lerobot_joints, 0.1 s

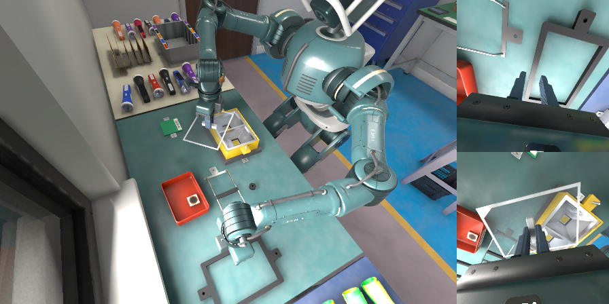R joints 108 10 -103 82 -71 84 113, 470 4 131, 0 -1 -100, -70 -72 0, 12. L joints 92 47 -98 61 94 -85 14, 571 392 47, 0 1 -100, 1 100 1, 29. Torso joints 248. Base. Camera 677 506 690, -30 -52 -80, -90 44 5
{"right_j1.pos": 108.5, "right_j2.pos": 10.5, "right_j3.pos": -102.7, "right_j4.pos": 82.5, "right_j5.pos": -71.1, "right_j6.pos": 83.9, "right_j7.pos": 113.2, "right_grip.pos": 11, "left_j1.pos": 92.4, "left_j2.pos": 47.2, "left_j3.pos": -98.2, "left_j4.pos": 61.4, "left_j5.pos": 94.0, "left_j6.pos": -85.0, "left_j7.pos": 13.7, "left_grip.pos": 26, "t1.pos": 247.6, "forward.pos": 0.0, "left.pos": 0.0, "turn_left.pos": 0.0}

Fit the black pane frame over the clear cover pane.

{"right_j1.pos": 108.7, "right_j2.pos": 11.9, "right_j3.pos": -101.7, "right_j4.pos": 87.7, "right_j5.pos": -71.7, "right_j6.pos": 83.7, "right_j7.pos": 108.1, "right_grip.pos": 7, "left_j1.pos": 92.4, "left_j2.pos": 47.2, "left_j3.pos": -98.2, "left_j4.pos": 61.5, "left_j5.pos": 94.0, "left_j6.pos": -85.0, "left_j7.pos": 13.6, "left_grip.pos": 26, "t1.pos": 247.6, "forward.pos": -0.1, "left.pos": -0.2, "turn_left.pos": 0.0}
